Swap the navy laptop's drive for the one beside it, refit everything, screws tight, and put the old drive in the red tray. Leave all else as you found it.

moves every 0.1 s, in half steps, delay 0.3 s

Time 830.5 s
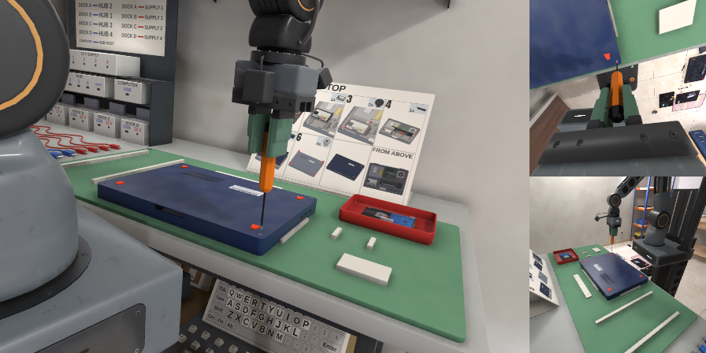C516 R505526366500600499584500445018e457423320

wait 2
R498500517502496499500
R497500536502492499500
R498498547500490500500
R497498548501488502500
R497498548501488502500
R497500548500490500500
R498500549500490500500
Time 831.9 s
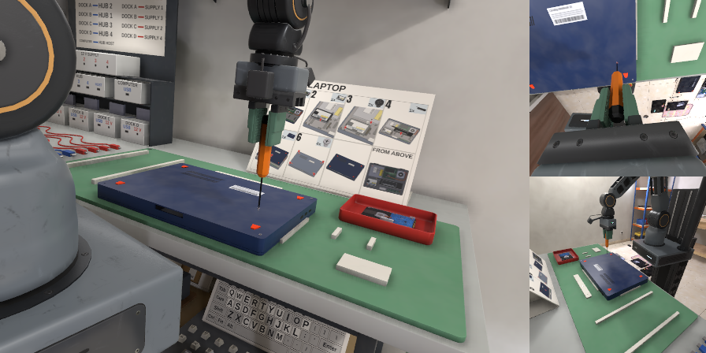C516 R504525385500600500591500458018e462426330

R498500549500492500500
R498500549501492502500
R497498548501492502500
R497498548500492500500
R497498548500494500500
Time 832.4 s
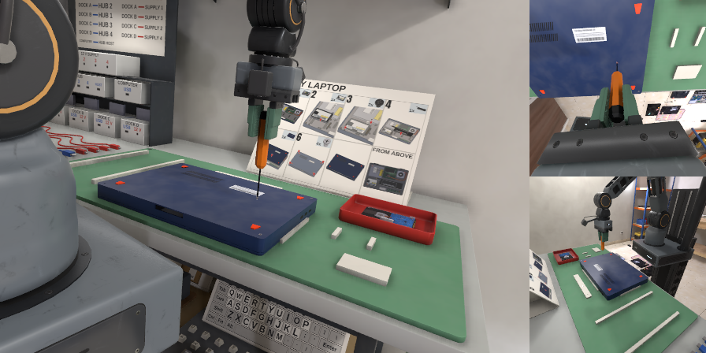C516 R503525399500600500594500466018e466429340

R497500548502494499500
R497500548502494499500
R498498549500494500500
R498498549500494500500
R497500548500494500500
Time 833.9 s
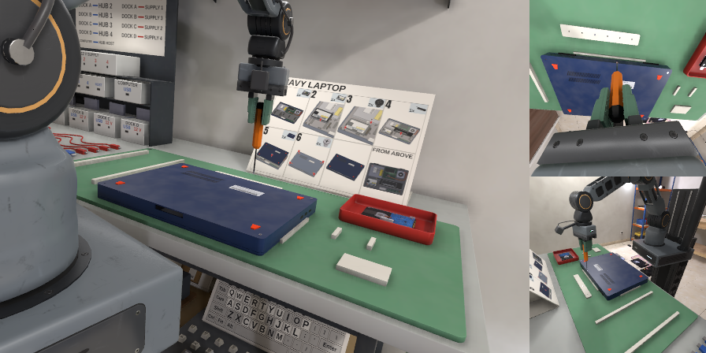C516 R501524438500600500598500482018e470447365

R499526535502496499500
R498532522
R499520510
R499508503
hold
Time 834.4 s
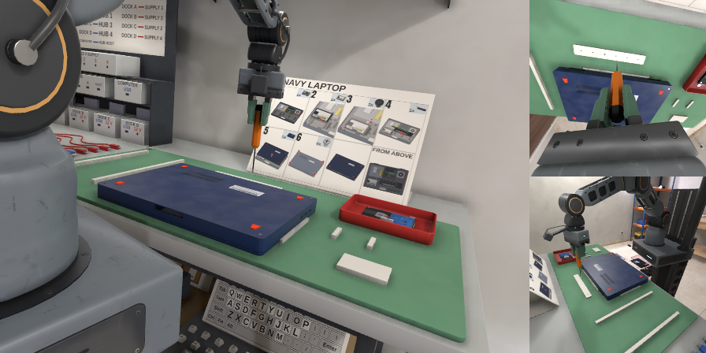C516 R501528449500600500599500486018e471456373

hold
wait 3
R502504499
R502508499
R502510499
R500510500
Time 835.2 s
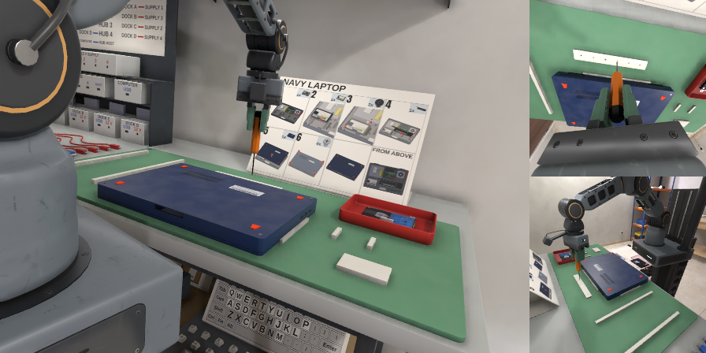C516 R501531449500600500599500486018e471457373

R499508498
R499506498
hold
hold
hold
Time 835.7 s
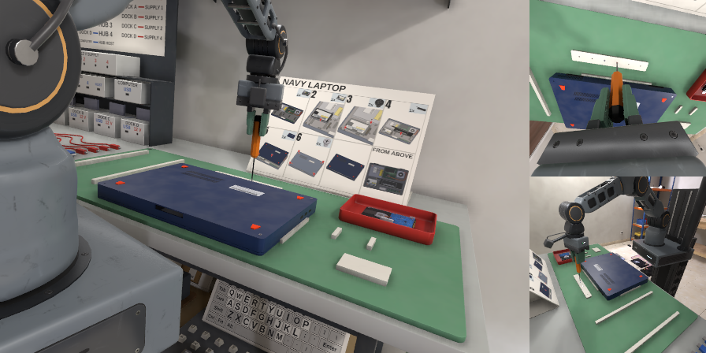C516 R501533449500600500599500486018e472457373

R500500500
R500502500
R500504500
R500504500
hold
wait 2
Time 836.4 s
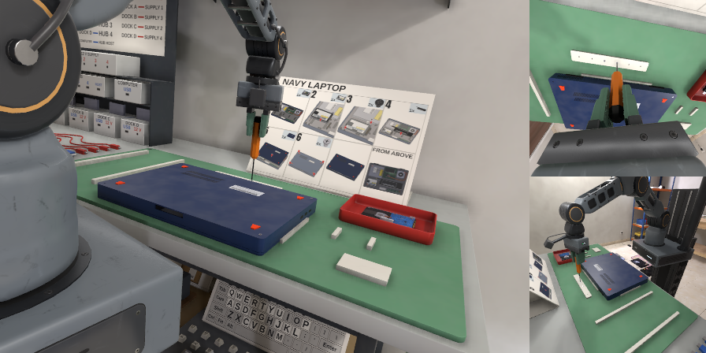C516 R501534449500600500599500486018e472458374

hold
R502498499
R502498495
R502500492
R504500491
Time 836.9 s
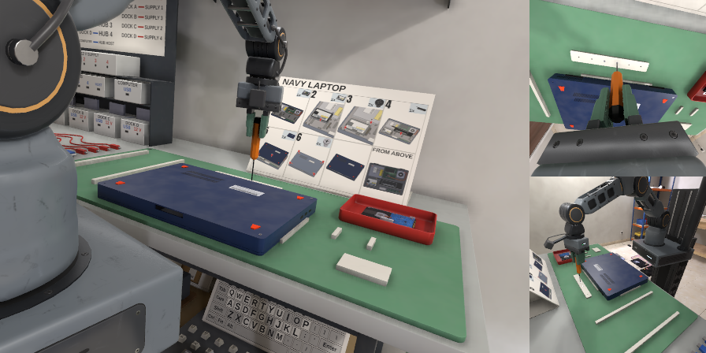C516 R501534449500600500599500486018e472457374

R504498491
R502492492
R501484490
R502466483498502501500
R502450467498506501500
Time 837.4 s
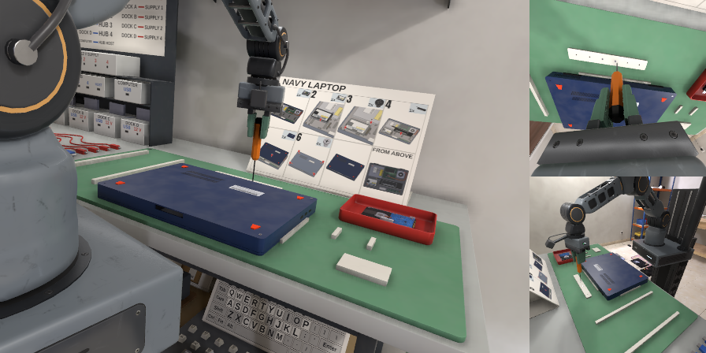C516 R501534447500600500599500486018e472456372

R504456434500510500500
R506476400500510500500
R507490381500510500500
R507496377498512501500
R505498378498514501500
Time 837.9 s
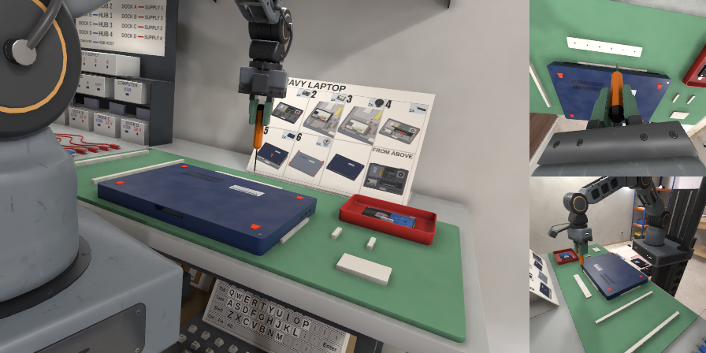C516 R502525437500600500598500481018e470443361

R505498378498516501500
R507498377499518498500
R507498377499520498500
R507498377498522501500
R506498380498522501500
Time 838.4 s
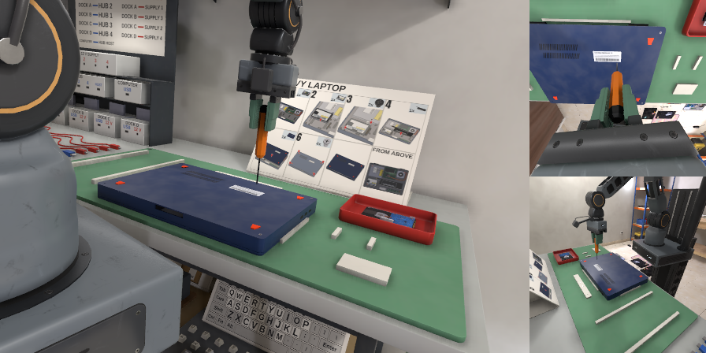C516 R503524405500600501595501469018e465429340

R505498390497520499500
R506500403497518499500
R503510432498516501500
R503518460500514500500
R502514483
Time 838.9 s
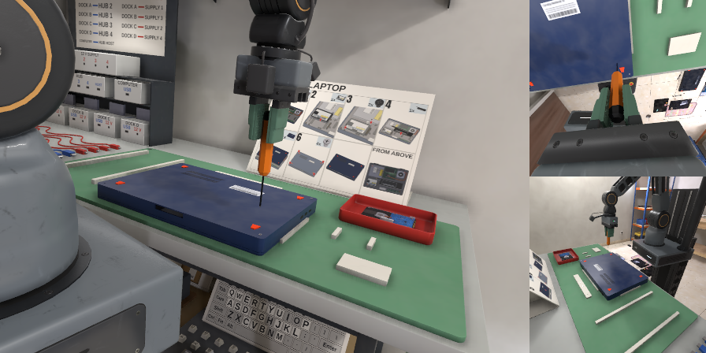C516 R504523374500600500587500451018e457424321

R502504495
hold
hold
hold
hold
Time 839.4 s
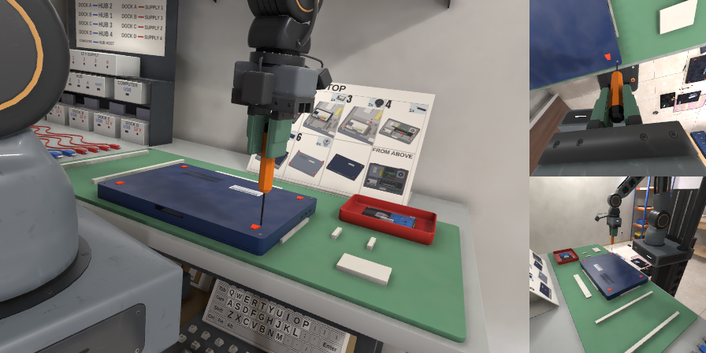C516 R505526366500600500583500445018e456423320

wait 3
R502506499
R502512499
R500512500
R500510500
R500508500
R502506499500492500500
R503504498500452500500
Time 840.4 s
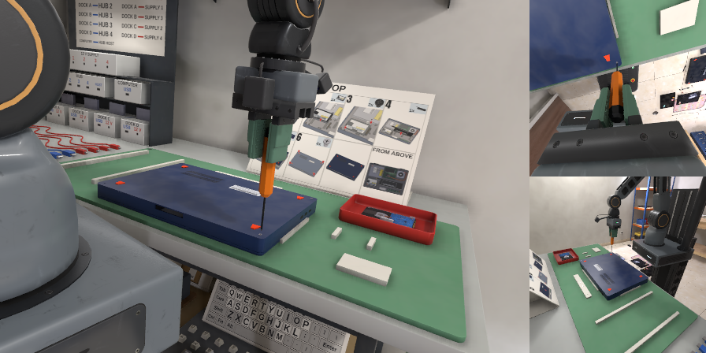C516 R505528366500600500583500445018e458424321

R505504497500406500500
R508504498499382498500
R507506501497376499500
R508506502497376499500
R508506502498376501500
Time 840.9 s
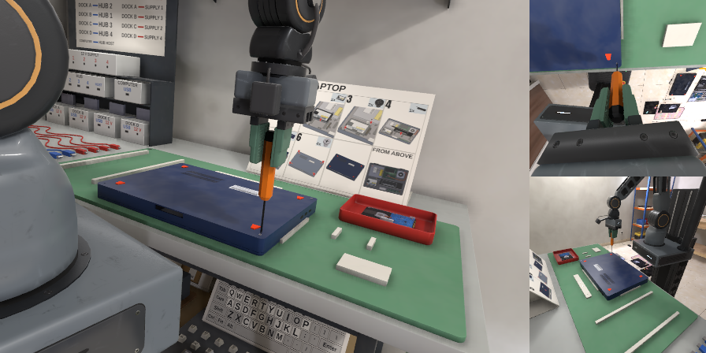C516 R506529366500600501599500487018e459424322

R506506503500376500500
R505506504500376500500
R504506507499376498500
R502506508497376499500
R499506507497374499500
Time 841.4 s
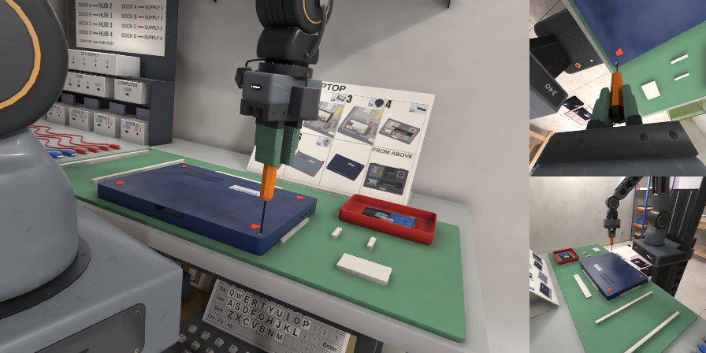C516 R508529367500600501556499583018e460424323

R497506506499374498500
R496506505499376498500
R496506505499376498500
R496506505499374498500
R495506503499374498500
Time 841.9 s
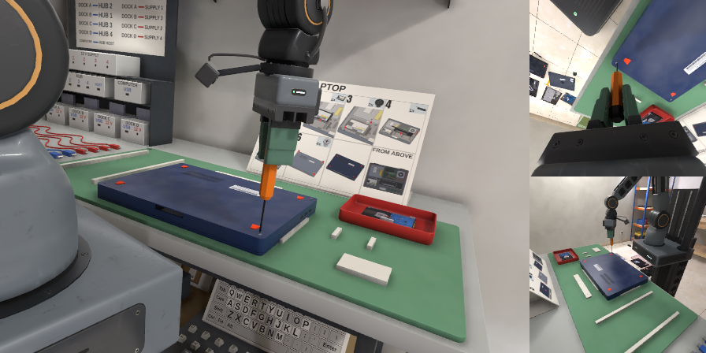C516 R507529369500600501449499586018e460424324

R494506501499376498500
R493506499501376497500
R492506498501376497500
R494506497501374497500
R495506496499374498500
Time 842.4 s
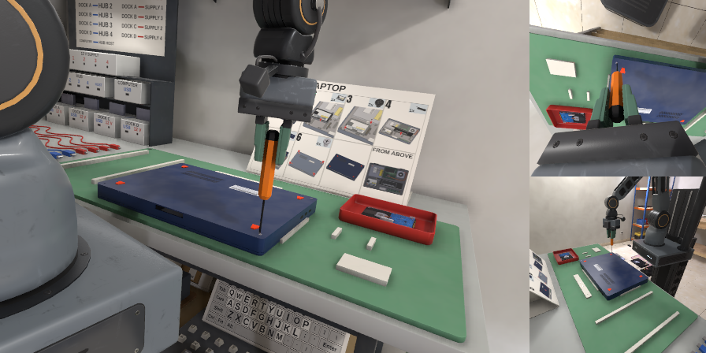C516 R506529370499600500400499492018e460424324

R496506493499376498500
R498504492502376499500
R500504491500376500500
R502504492499376498500
R502504492499384498500
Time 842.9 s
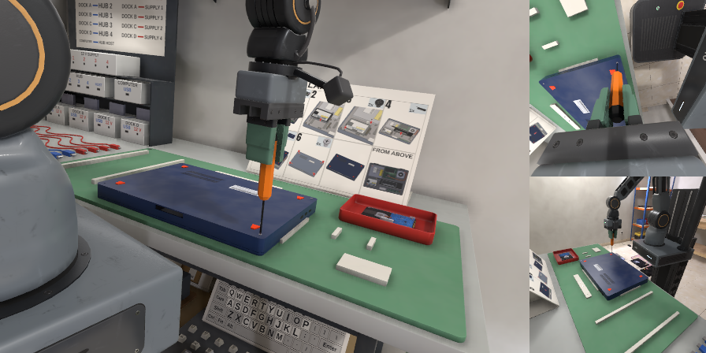C516 R504529369500600500464500407018e459424322

R502504495500426500500
R502504499500472500500
hold
hold
R500498500
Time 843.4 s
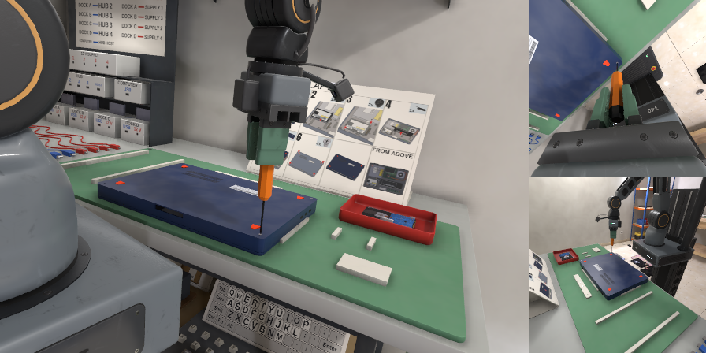C516 R504529367500600500550500413018e458424322

R500494500500508500500
R499494503500550500500
R498496505500594500500
R500500509500618500500
R500500509500622500500
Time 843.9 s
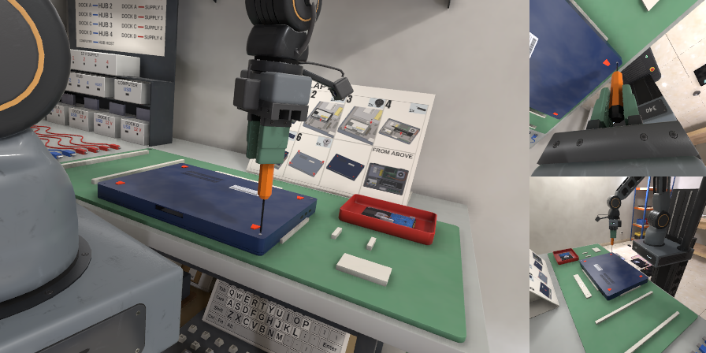C516 R504528367500600500537500407018e458424321

R502500508500622500500
R504500507500622500500
R506500506500622500500
R507500505501624502500
R508498502501624502500
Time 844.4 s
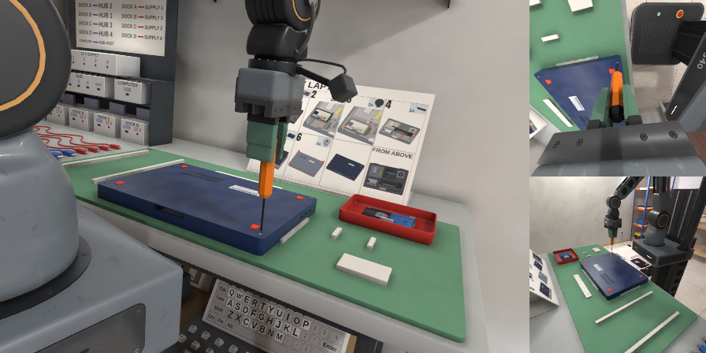C516 R504528369500600500435500424018e459424322

R509500500500622500500
R509500500500622500500
R508500498500624500500
R507500496500624500500
R506500494500622500500
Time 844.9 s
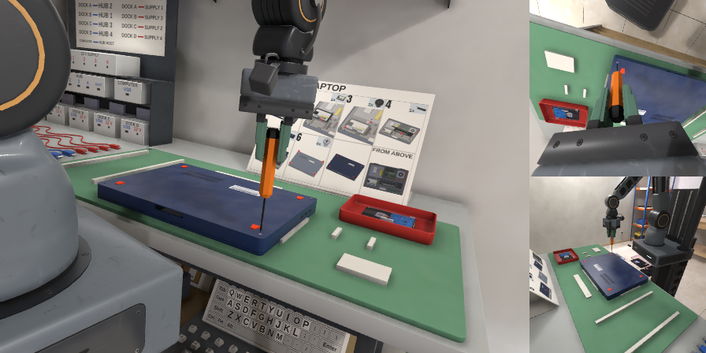C516 R506528370500600500403500525018e460424323

R505500493501622502500
R502500492501624502500
R500500491500624500500
R500498491500622500500
R498498492500622500500
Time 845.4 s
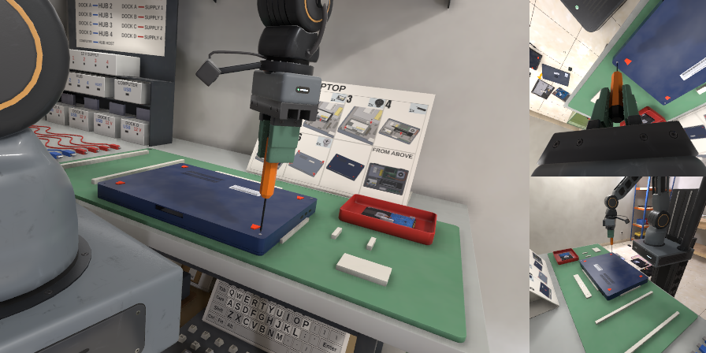C516 R508528368500600500481500598018e460424323

R496500493500624500500
R494500494500624500500
R493500495501624502500
R492500498501622502500
R493500499500622500500
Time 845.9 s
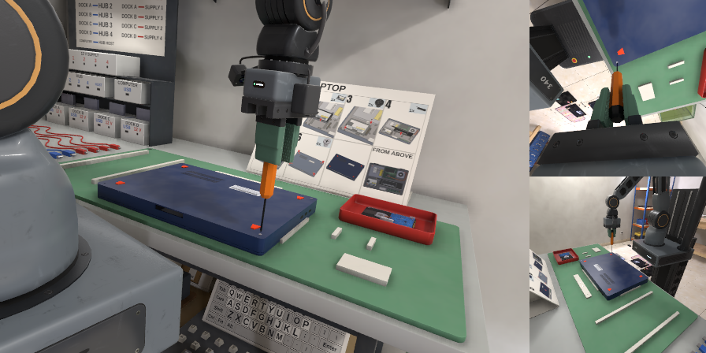C516 R507528366500600500573500568018e459424322

R492500502500622500500
R492500502500616500500
R496504500500574500500
R498508501500520500500
R502508499500456500500
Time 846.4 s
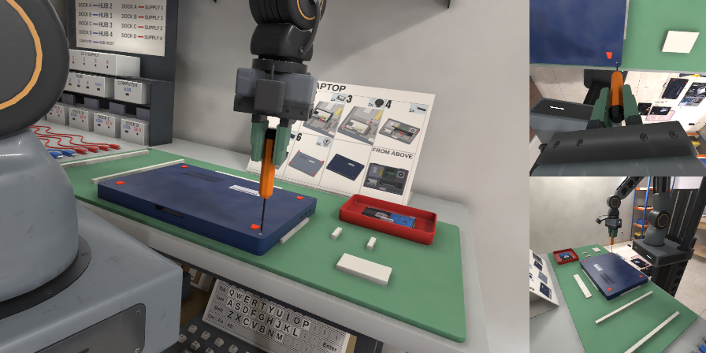C516 R505528366500600500590500456018e458424321

R506504499500406500500
R509504500500382500500
R510506501500376500500
R508506502500374500500
R509506504502374499500
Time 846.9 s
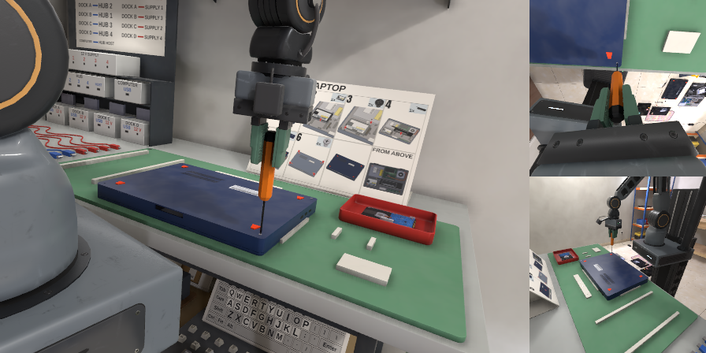C516 R506529366500600500600500497018e459424322

R507506505500376500500
R506506506499376498500
R502506508501374497500
R502506508502374499500
R500506509500376500500
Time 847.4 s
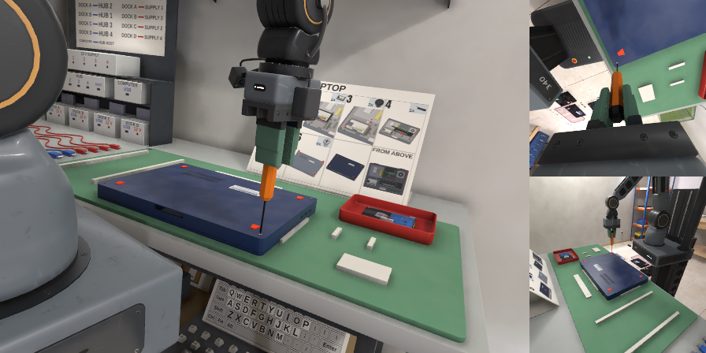C516 R508529367500600500546500589018e460424323

R499506510499376498500
R495506507499376498500
R494506506500376500500
R494506506500374500500
R493506504500374500500
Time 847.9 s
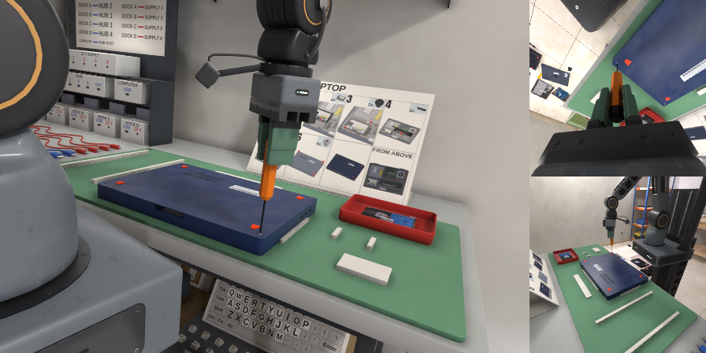C516 R507529369500600500440500580018e461424324

R492506502500376500500
R493506499500376500500
R492506498500374500500
R493506495499374498500
R494506494501376497500
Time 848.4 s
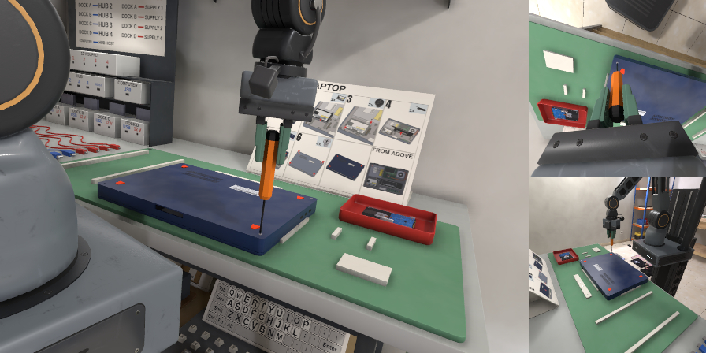C516 R505529370500600500402500481018e460424324

R496506493500376500500
R498506492500374500500
R500506491499374498500
R500506491499376498500
R502506492499384498500
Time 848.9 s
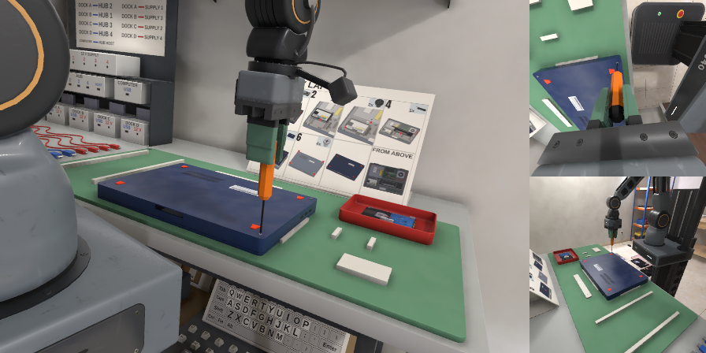C516 R504529368500600500475500403018e459424322

R503506494500424500500
R503506498500470500500
hold
R500506500
hold
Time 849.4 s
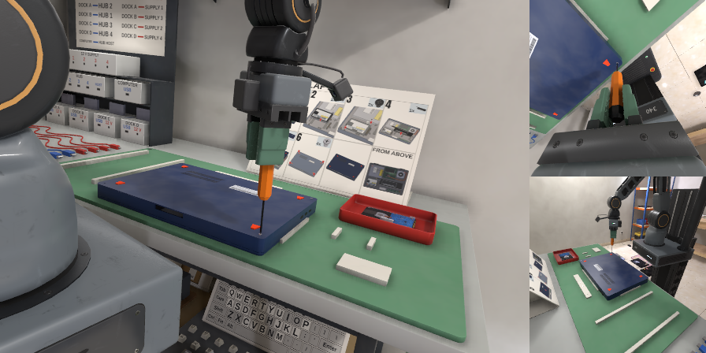C516 R504529367500600500550501414018e458424322

R500500500
R500494500500508500500
R499494503500550500500
R498496505500594500500
R500500509500618500500
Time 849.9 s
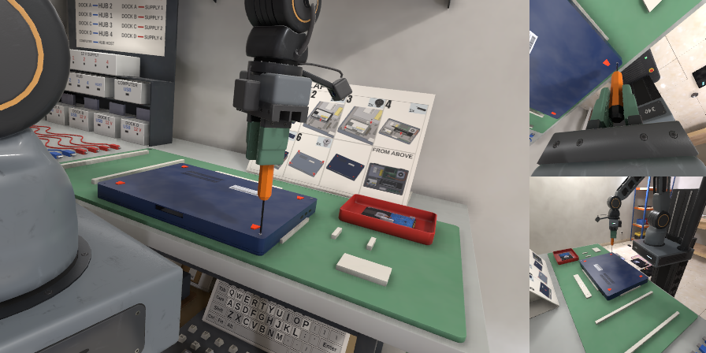C516 R504528367500600500549500413018e458424321

R502500508500622500500
R502500508501622502500
R504498507501622502500
R507500508500624500500
R507500505500624500500
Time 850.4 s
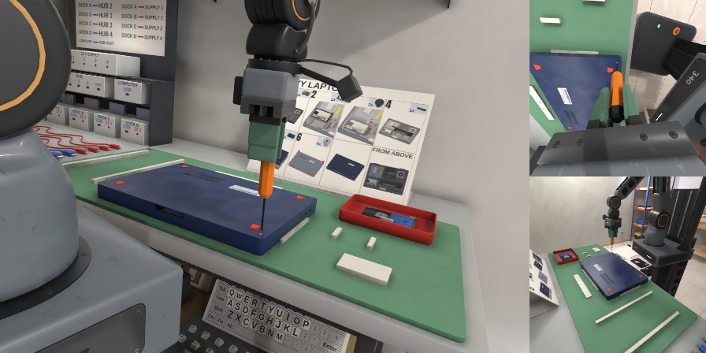C516 R504528369500600500453500411018e458424322

R506500503500622500500
R507500501501622502500
R509500500501624502500
R510500497500624500500
R509500495500624500500
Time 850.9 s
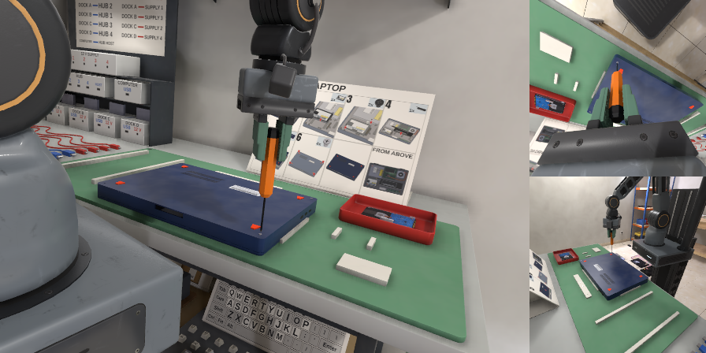C516 R506528370500600500400500503018e460424323

R506500494500622500500
R503500494501622502500
R502500492501624502500
R501498490500624500500
R500498491500622500500
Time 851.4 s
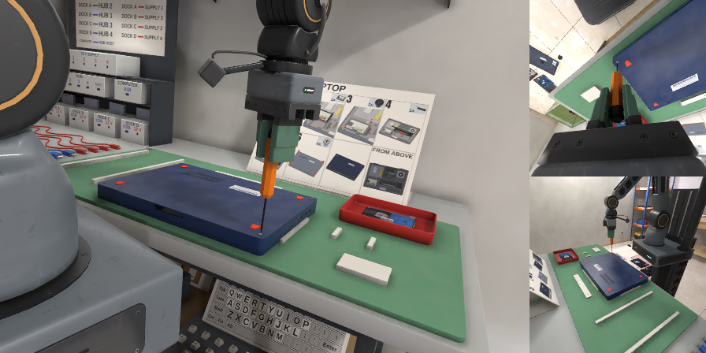C516 R508528369500600500459500591018e460424323

R498500492500622500500
R496500493501624502500
R494500494501624502500
R493500495500624500500
R492500498500622500500
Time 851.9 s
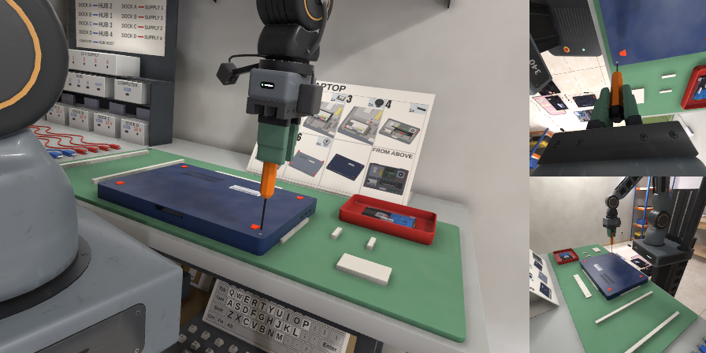C516 R507528367500600500565500576018e459424322

R491500500500622500500
R491500500500622500500
R492500502500616500500
R497504502501574502500
R498508501501520502500
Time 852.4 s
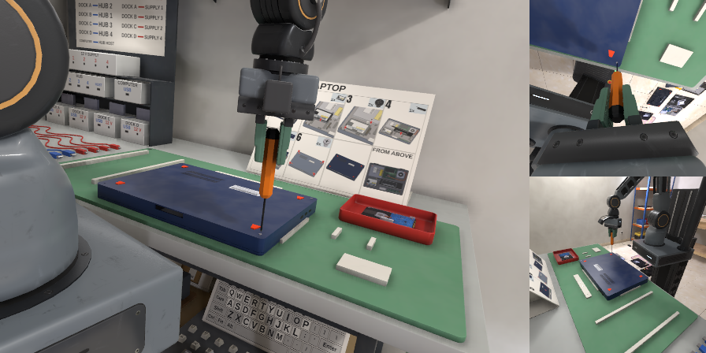C516 R505528366500600500597500475018e458424321

R503508498500456500500
R506504499499406498500
R509504500499380498500
R509506500500376500500
R510506501500376500500
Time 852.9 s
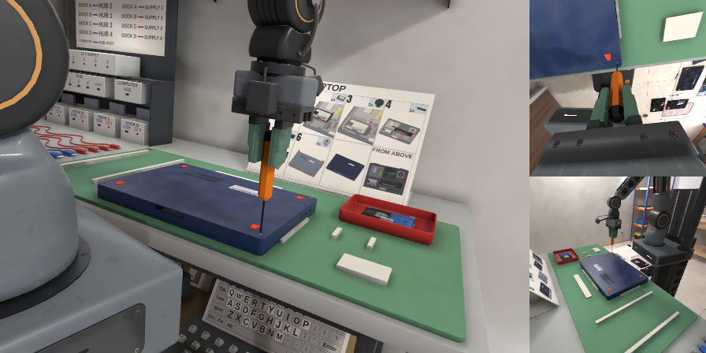C516 R505529366500600500597500475018e458424322

R509506504499374498500
R507506505499374498500
R506506506502374499500
R504506507502376499500
R502506508499376498500
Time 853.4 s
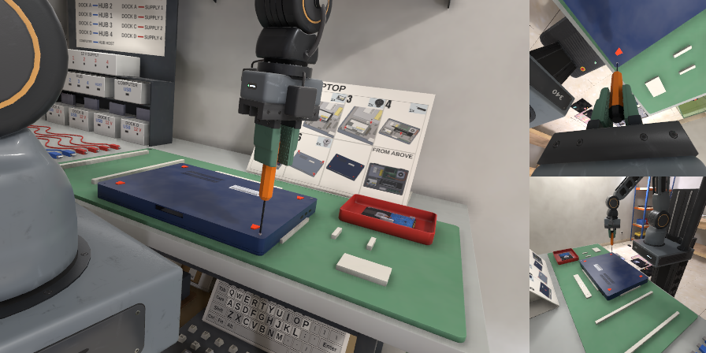C516 R507529367500600500564500577018e460424323

R500506509499374498500
R498506508500374500500
R498506508500374500500
R495506507499374498500
R494506506499376498500
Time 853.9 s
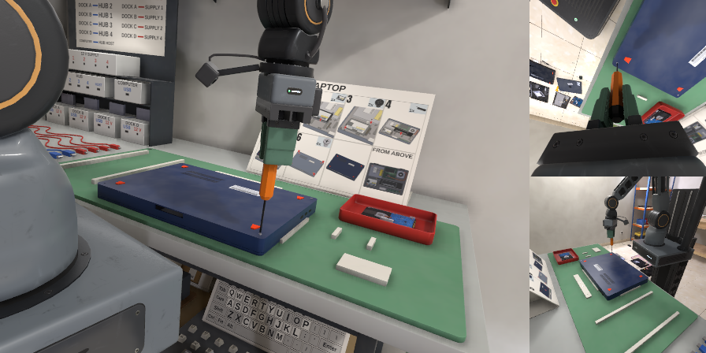C516 R508529369500600500459500591018e461424324

R492506502502376499500
R491506500500374500500
R491506500500374500500
R492506498500376500500
R493506495500376500500
